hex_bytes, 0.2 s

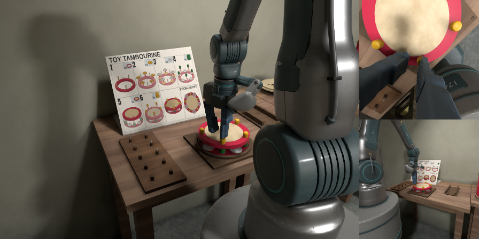R 122 401 656, 1 100 0, 76 -1 -64, 19. Camera 491, -1 48 88, 100 1 0

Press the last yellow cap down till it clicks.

7FA7FA82C80C7FD7FFCAA
